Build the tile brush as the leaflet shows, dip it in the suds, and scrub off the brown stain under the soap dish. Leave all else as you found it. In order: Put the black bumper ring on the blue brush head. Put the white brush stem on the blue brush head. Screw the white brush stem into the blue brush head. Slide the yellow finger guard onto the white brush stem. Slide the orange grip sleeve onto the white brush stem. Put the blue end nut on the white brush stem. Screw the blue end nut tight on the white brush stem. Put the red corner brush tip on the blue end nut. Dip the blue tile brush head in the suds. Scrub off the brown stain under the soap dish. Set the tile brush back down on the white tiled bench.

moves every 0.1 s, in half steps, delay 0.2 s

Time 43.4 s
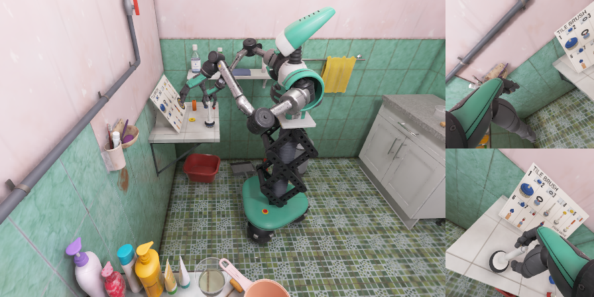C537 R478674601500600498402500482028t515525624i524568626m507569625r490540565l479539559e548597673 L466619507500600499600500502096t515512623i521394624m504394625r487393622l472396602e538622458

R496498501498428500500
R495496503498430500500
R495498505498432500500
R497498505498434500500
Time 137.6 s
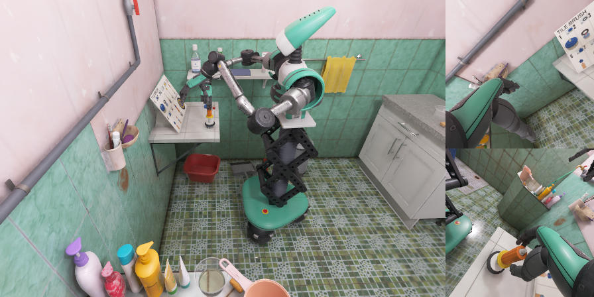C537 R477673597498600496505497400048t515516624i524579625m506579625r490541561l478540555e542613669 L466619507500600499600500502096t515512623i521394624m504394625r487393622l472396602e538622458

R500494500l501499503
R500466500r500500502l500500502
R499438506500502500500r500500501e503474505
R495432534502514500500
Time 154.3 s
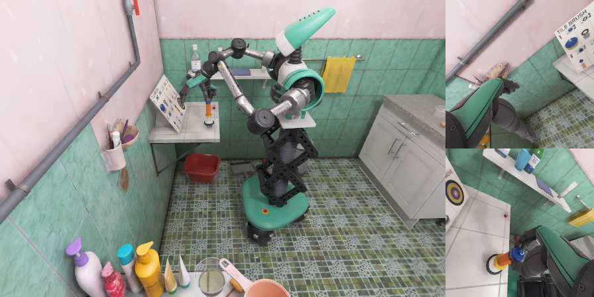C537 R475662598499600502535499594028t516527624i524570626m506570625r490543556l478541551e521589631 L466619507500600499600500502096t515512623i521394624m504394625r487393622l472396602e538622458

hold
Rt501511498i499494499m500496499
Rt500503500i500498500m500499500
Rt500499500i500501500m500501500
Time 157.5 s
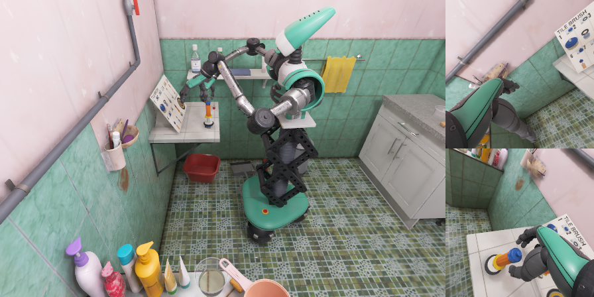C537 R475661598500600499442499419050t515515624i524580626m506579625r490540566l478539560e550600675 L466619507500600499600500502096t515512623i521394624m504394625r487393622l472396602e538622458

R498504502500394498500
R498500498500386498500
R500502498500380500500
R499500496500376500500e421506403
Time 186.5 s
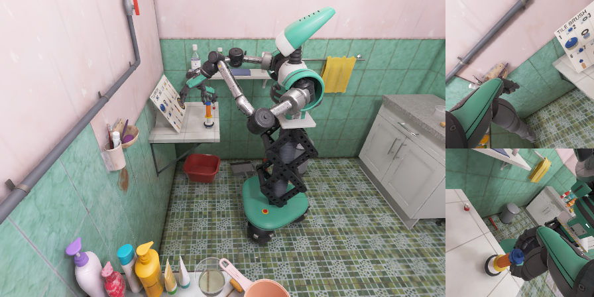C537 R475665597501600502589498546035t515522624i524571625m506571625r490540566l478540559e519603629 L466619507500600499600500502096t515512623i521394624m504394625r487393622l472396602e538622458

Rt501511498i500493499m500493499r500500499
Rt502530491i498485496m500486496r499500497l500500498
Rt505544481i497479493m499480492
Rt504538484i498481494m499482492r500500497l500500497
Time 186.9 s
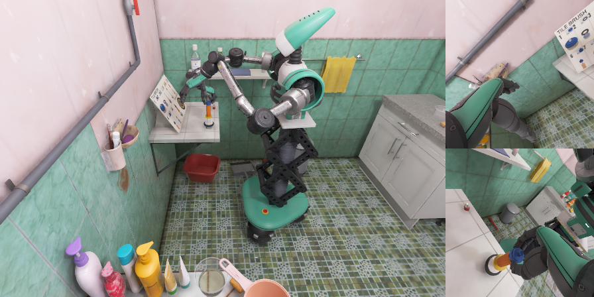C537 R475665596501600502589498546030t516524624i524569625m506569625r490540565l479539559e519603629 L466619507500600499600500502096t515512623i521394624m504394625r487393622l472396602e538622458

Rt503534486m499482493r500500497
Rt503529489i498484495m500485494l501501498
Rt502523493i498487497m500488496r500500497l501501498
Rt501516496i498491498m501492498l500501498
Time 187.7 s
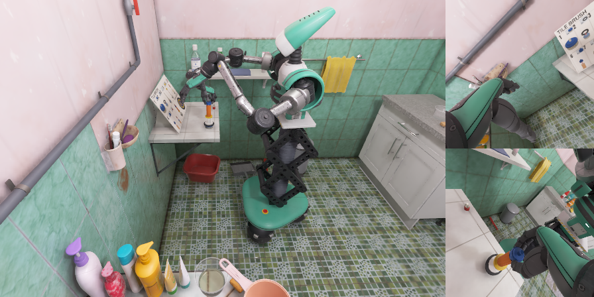C537 R475665596501600502589498546029t515525624i524569625m506569625r490541558l479541553e519603629 L466619507500600499600500502096t515512623i521394624m504394625r487393622l472396602e538622458

R501508504500606500500t502514497i499494499m500494498r500502500e508516537
R499506506500622498500t503523494i499490498m500490497e515512558
R499504506500624498500t504525492i498488497m500489496r499501499
R501504506500624500500t504524493l500500499
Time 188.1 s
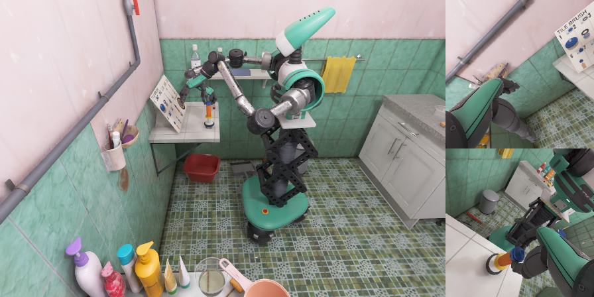C537 R475666596502600502597499476028t514525624i524568625m506568624r490543557l478542552e520605635 L466619507500600499600500502096t515512623i521394624m504394625r487393622l472396602e538622458

R501504506498624500500t503521494i498489497m499489497e554500613
R501502504498624500500t503520494m499490497r500501499
R501502504498624498500t503518495i499490498m500491498e575486604
R501502504498624500500t503517496i499491498m500492498
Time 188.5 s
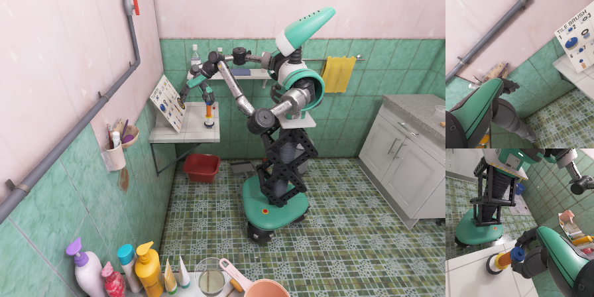C537 R475666597502600501555500416028t515526624i524568625m506568625r490543556l478542551e529605655 L466619507500600499600500502096t515512623i521394624m504394625r487393622l472396602e538622458

R503502503498618500500t503516496i499492498m500493498
R504502499498606500500t502514497e567476559
R502500500498598500500t502512497i498493498m500494498
R502500498498586500500i498494498m500495498
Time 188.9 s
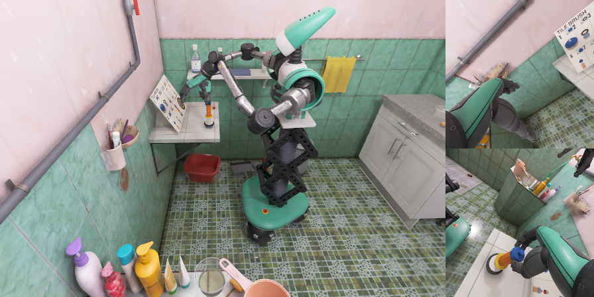C537 R476666597502600499470500405028t515525624i524568625m506568625r490543556l478542551e543601671 L466619507500600499600500502096t515512623i521394624m504394625r487393622l472396602e538622458

R503500495496576501500i499494499e525464511
R503500495498572500500t501514497e516478507
R502502500500572500500t502517496i499491498m500493498e508508506
R500502500500578500500t502518496m500492498e500532508
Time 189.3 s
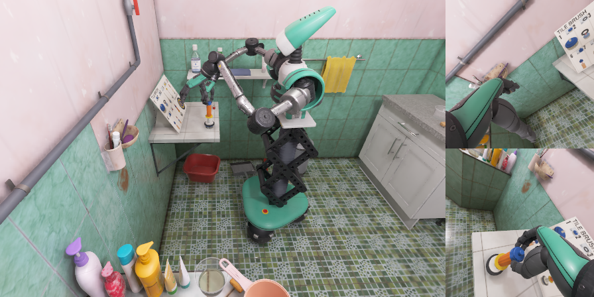C537 R476667597501600498429499430028t515525624i524569625m506568625r490543556l478542551e549595674 L466619507500600499600500502096t515512623i521394624m504394625r487393622l472396602e538623458

R500500502500584500500t502517496
R500502500500594500500t502515496
R499502496500608500500t502514497i499492498m500493498
R499502494500618500500t501512497i499494498m500494498
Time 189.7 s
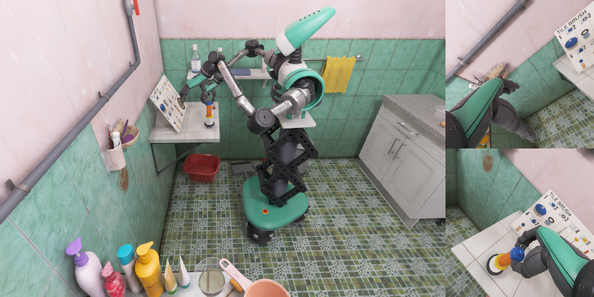C537 R476667597499600498401499489028t515525624i524568625m506568625r490543556l478542551e547599673 L466619507500600499600500502096t515512623i521394624m504394625r487393622l472396602e538622458

R499502494502622498500t501511497m500495498e417490416
R499502496502624498500i499494499
R502504498502624498500t501512497e426506400
R503504497501624496500t502517496i498491498m500493498e439508403
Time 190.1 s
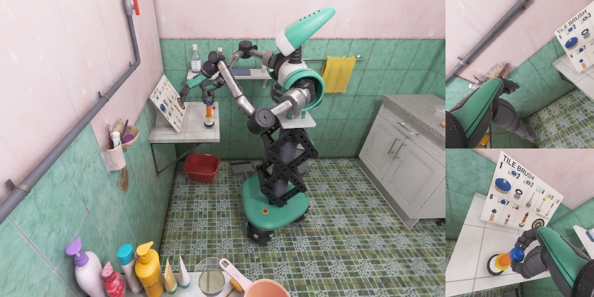C537 R476666596498600499419499559028t515525624i524568625m506568625r490543556l478542551e532598658 L466619507500600499600500502096t515512623i521394624m504394625r487393622l472396602e538622458

R503506497501622494500t502519495m500492497e450484398
R503504497501622494500m500492498e463464400
R502506498501622496500t502518496e474464401 Le500500500
R502504498501598496500e484480428
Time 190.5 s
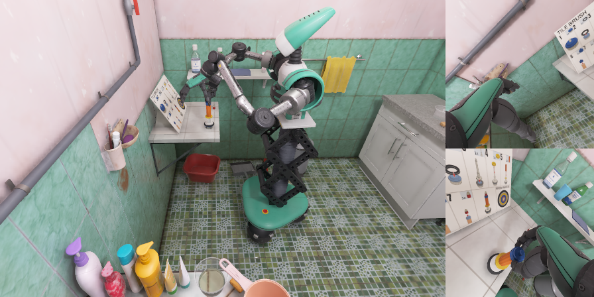C537 R476666596498600501491499600028t515525624i523568625m506568624r490543556l478542551e522595639 L466619507500600499600500502096t515512623i521394624m504394625r487393622l472396602e538622458

R502504498500552498500
Rt502516496m500493498
Rt502514496i499493498m500494498
R504504499499500496500t501513497
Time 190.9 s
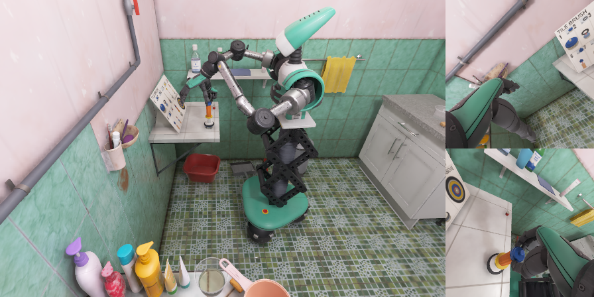C537 R475666596498600503535498594028t515525624i524568625m506568625r490543556l478542551e521592630 L466619506500600499600500502096t515512623i521394624m504394625r487393622l472396602e538622458

Rt501512497m501495498
Rt501514497
Rt501511498i499494499m500495499
R502502500t500504500i500498500m500498500
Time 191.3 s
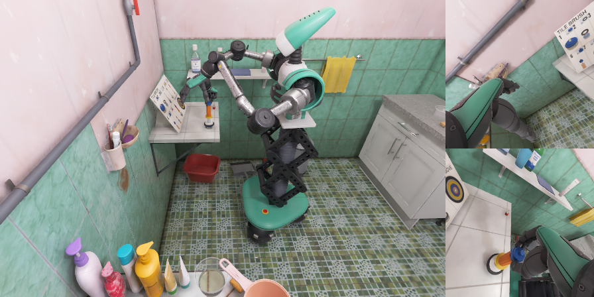C537 R475666596498600503535498594028t515525624i524569625m506568625r490543556l478542551e520593630 L466619506500600499600500502096t515512623i521394624m504394625r487393622l472396602e538622458

R502500500498492498500t500499500i500501500m499500500
R502500498498452498500t500499500i500501500m500501500e510478516
R502498498500408500500t500498500i500502500m500502500
R503496497500384500500t500498500i500502500m500503500
R504496499500378502500t500494500i500506500m500506500r500499501l500499501e536464568
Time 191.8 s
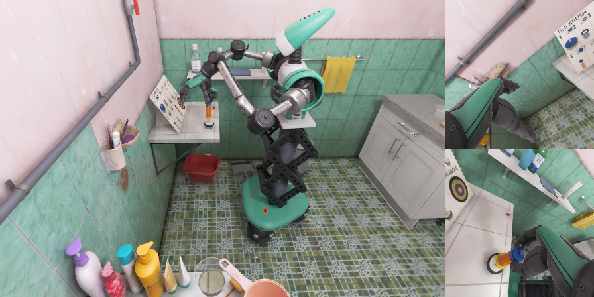C537 R475666596499600502515499599032t516523625i524570625m506569625r490543556l478542551e522589633 L466619507500600499600500502096t515512623i521394624m504394625r487393622l472396602e538622458

R504496499500378502500t500492500i500508500m500508500r500500503
R502496500500378502500i500507500r500499505l501498505e550482585
R500498502500380500500i500503500r500497505l501499504e558512604
R500498502500380500500m501502500r500498506e567540614
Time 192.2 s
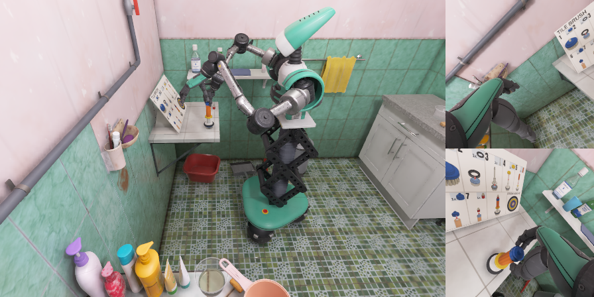C537 R476666596498600501435498576045t515517625i524577625m506577625r490543558l478541552e530583649 L466619507500600500600500502096t515512623i521394624m504394625r487393622l472396602e538622458

R501500506500380502500l501499503
R499498506498382502500
R499498506498396502500r500500502l501499503
R499498504498412500500l500500502
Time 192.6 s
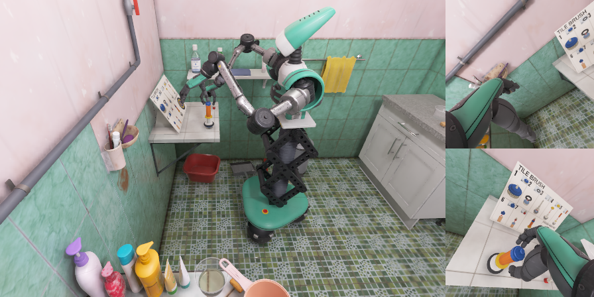C537 R476666596499600500400499502050t515514625i524579625m507579625r490540564l479539557e544590668 L466619507500600499600500502096t515512623i521394624m504394625r487393622l472396602e538622458

R498500502498422500500
R497498503498426500500
R495498505498428500500e500538508
R495498505498428500500e494558508 Le500500500
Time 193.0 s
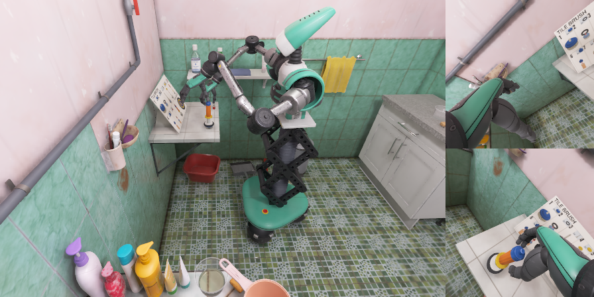C537 R477666596500600499418499442050t515514625i524579625m507579625r490540566l479539559e549594674 L466619507500600499600500502096t515512623i521394624m504394625r487393622l472396602e538622458

R499502506500422498500e483574498
R499502504500412498500e470570484
R498502502500400498500
R498500500500390500500
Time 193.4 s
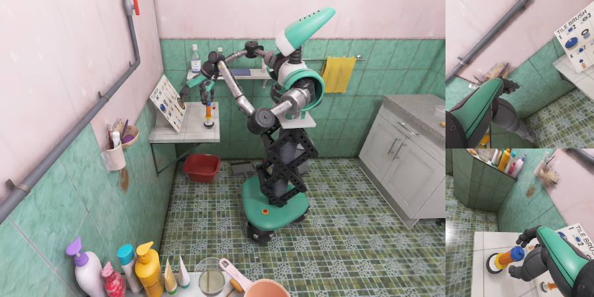C537 R476666597501600499466499406050t515514625i524579625m507579625r490540566l479539559e546606673 L466619507500600499600500502096t515512623i521394624m504394625r487393622l472396602e538622458

R499498496500382500500
R501500496500378500500
R501500496500378498500e423498394
R502500498502378500500
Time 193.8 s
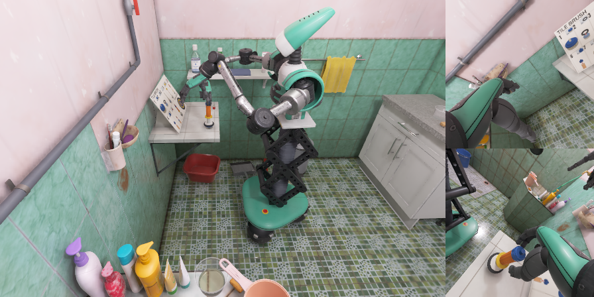C537 R476666596501600499534499406050t515514625i524579625m507579625r490540566l479539559e532612660 L466619507500600499600500502096t515512623i521394624m504394625r487393622l472396602e538622458

R500498498502378502500e442484390
R502500498502376502500
R499498496502376502500e470480412
R499498496504378501500e482458428
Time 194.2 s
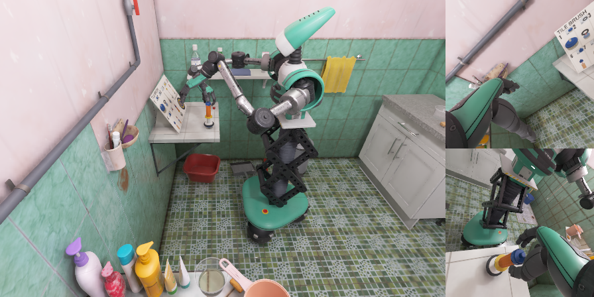C537 R476666596502600499593498464050t515514625i524579625m507579625r490540566l479539559e521610639 L466619507500600499600500502096t515512623i521394624m504394625r487393622l472396602e538622458

R498496498505388503500e489450449
R500494500504428501500
R500496502
hold
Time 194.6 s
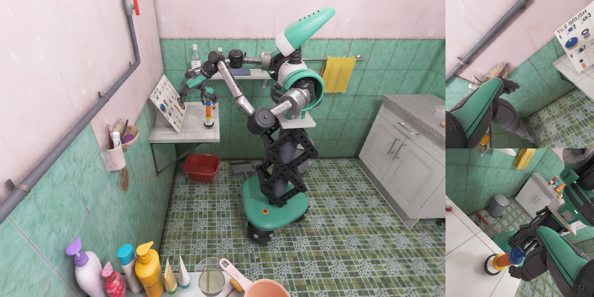C537 R476665595501600501591499542050t515514625i524579625m507579625r490540566l479539559e519603629 L466619506500600499600500502096t515512623i521394624m504394625r487393622l472396602e538622458

hold
hold
hold
Rt500501500
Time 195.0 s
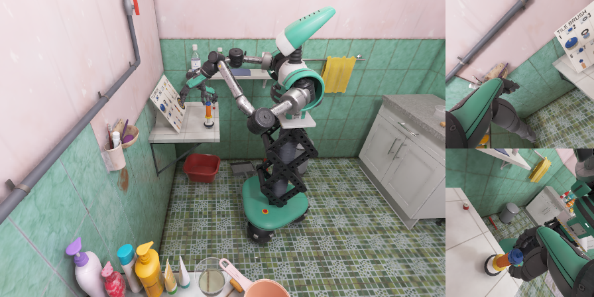C537 R476665596501600502589498546050t515514625i524579625m507579625r490540566l479539559e519603629 L466619507500600499600500502096t515512623i521394624m504394625r487393622l472396602e538622458

R498500500t500506500i500494500m500494500
R494500501t500512500i500489500m500489500
Rt500506499i499497500m500498500
Rt501520495i499491498m499491497r500500498l500501498
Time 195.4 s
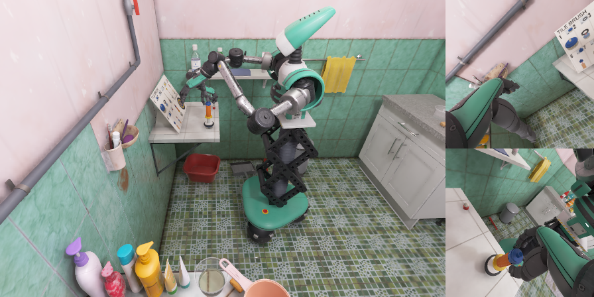C537 R475665596501600502589498546044t516517625i524576625m507576625r490540566l479539559e519603628 L466619507500600499600500502096t515512623i521394624m504394625r487393622l472396602e538622458

Rt503535487i498483495m499484494r500500497l501500497
Rt504542481i498477493m499478492r500500497l501501497
Rt504539482i497477493r500500497l501501498
Rr500500497l501500498
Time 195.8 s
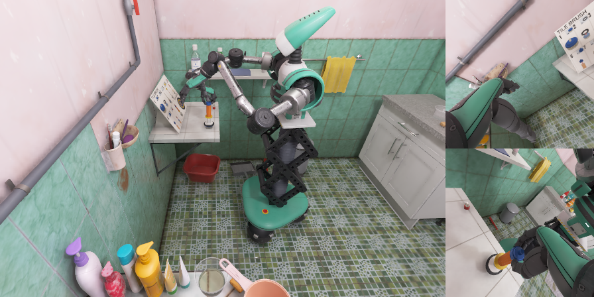C537 R475665596501600502589498546027t516528623i524569625m506570624r490540563l479539557e518603628 L466619507500600499600500502096t515512623i521394624m504394625r487393622l472396602e538622458

Rt504535485i497481494m500482493l500500498
Rt504529489i498484496m500485495r500500497l500500498
Rt503523493i499487497m500489497l500500498
Rt502517495i499491498m500491498r500501497l500501498
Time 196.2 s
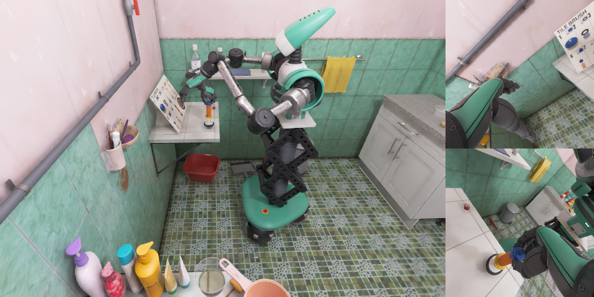C537 R475665596501600502589498546027t515528624i524569625m506570624r490540561l479540554e518603628 L466619507500600499600500502096t515512623i521394624m504394625r487393622l472396602e538622458

Rt502512497i499493498m500494498l500501498
R500502500t501507498i499496499m500497499r500501498
R500508500t501506499r500501498l500501499
R500510502500526500500t501511498i498494499m500495499
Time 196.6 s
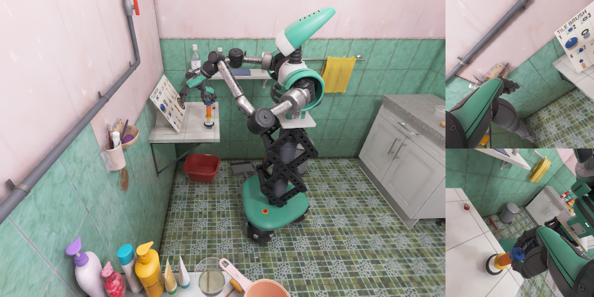C537 R475665596501600502589498546028t515526624i524569625m506570625r490541558l479541552e518603628 L466619507500600499600500502096t515512623i521394624m504394625r487393622l472396602e538622458

R501508504500570500500t502519495i498491498m500492498r499502499e502514516
R501506506500606500500t503525492i498489497m500490497e506514538
R499506506500620500500
R499504506500624498500i499488497m500489497e524508581
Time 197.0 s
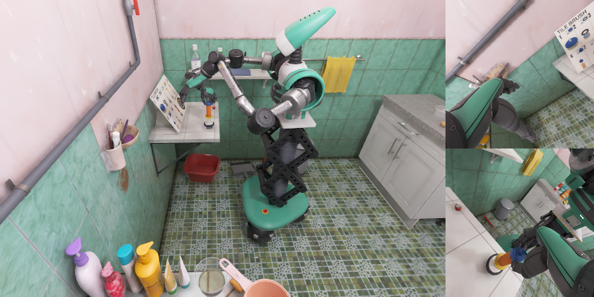C537 R475666596501600502600499508028t515526624i524569625m506570625r490543556l478542551e519605631 L466619506500600500600500502096t515512623i521394624m504394625r487393622l472396602e538622458

R501504506500624498500t504523493
R501504506500624500500t504522493
R503502505498624500500t504521494i498489498m499490497e567492616
R503502503498624500500t503519495i498490498m499491498
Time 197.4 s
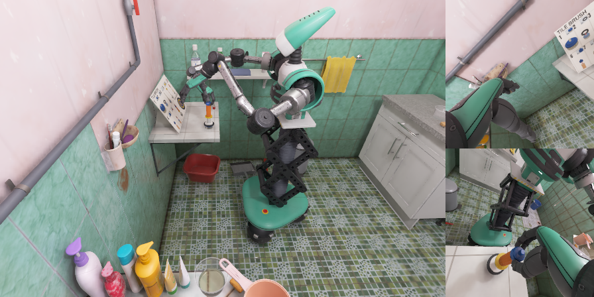C537 R475666597502600501578499438027t515526624i524568625m507569625r490543556l478542551e526606649 L466619507500600500600500502096t515512623i521394624m504394625r487393622l472396602e538622458

R502502502498624500500t503518495i498491498m500492498e581482596
R502502500498618500500t502516496i498492498m500493498
R504502499498606500500t502515496i498493498m500494498e567472559
R504500499498598500500t501513497m500495499
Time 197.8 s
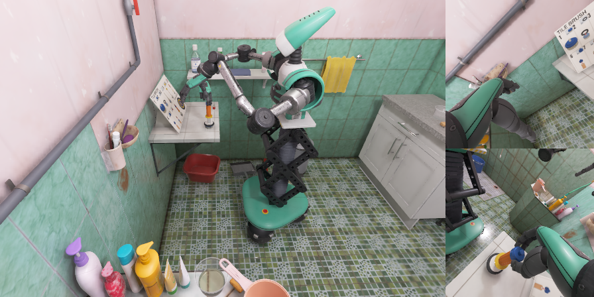C537 R475666597502600500495500400028t516526624i524568625m506569625r490543556l478542551e540603668 L466619507500600499600500502096t515512623i521394624m504394625r487393622l472396602e538622458

R502500498498586502500i499494499
R501500496497576503500t502515496i499493498
R503500495498570500500m500494498
R503502497500572498500t502515496i499492498e505500503
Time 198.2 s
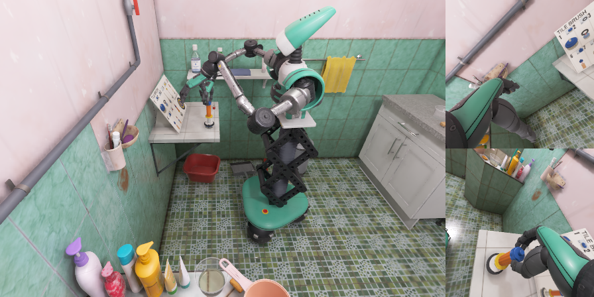C537 R476667597501600499443499418028t516526624i524569625m506569625r490543556l478542551e548596674 L466619507500600499600500502096t515512623i521394624m504394625r487393622l472396602e538622458

R502502498500578498500t502516496m500493498e497532505
R500500500500584500500t502518495i499491498m500493498
R500500500500594500500t502519495i498490498m500492498
R499502496500608500500
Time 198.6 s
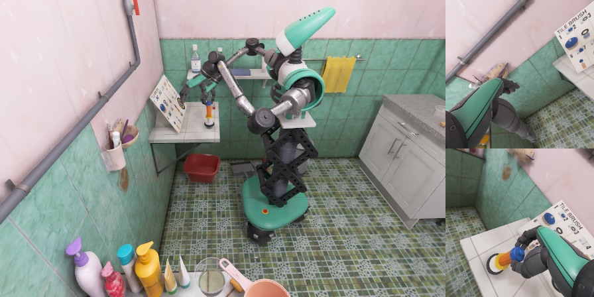C537 R476667596500600498410499457028t516526624i524569625m506569625r490543556l478542551e548599674 L466619507500600499600500502096t515512623i521394624m504394625r487393622l472396602e538622458

R499502494500618500500t501518495
R499502494502622500500e417490414
R499502494502624498500t501516496i499491498m500493498
R499504496501624496500e428502401
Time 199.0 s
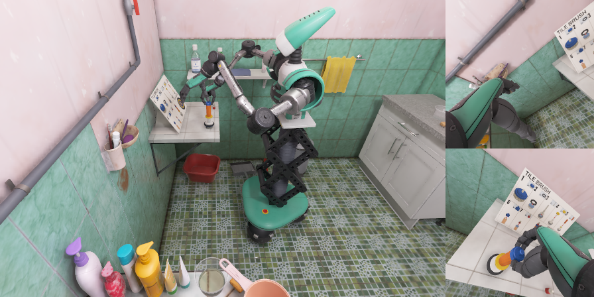C537 R476667596498600498405499530028t516526624i523569625m506569625r490543556l478542551e536598663 L466619507500600499600500502096t515512623i521394624m504394625r487393622l472396602e538622458

R502504498501624496500t501514496i499492498m501494498
R503506497501622496500e452498404
R503508497501622494500t501513496i499493498e463468400
R502506498501622494500t502515496e473456399 Le500502500
